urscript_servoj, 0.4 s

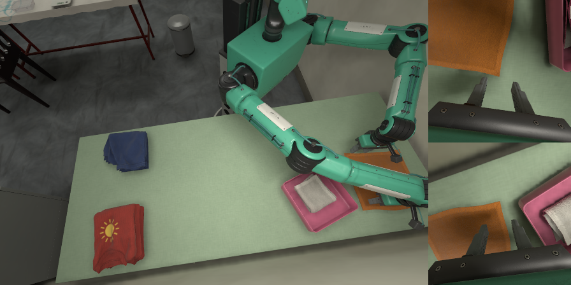R joints 99 11 -108 44 -72 85 73, 795 -131 109, 0 0 -100, -66 -75 -1, 45. L joints 105 15 -106 84 105 -80 23, 625 10 110, 0 0 -100, -67 -74 0, 46. Torso joints 479. Base. Camera 450 -642 947, -34 23 -91, 68 73 -6
servoj([1.7258, 0.1883, -1.8795, 0.7659, -1.2630, 1.4822, 1.2675]) # right
rq_move(151) # right
servoj([1.8274, 0.2553, -1.8563, 1.4578, 1.8393, -1.3893, 0.4077]) # left
rq_move(149) # left
set_torso([0.479])
set_base([0.000, 0.000, 0.0000])

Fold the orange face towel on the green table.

servoj([1.6639, 0.2067, -1.8872, 0.8040, -1.2914, 1.3818, 1.2866]) # right
servoj([1.7802, 0.2385, -1.9146, 1.4721, 1.7700, -1.3163, 0.4423]) # left
set_base([0.000, 0.000, -0.0001])
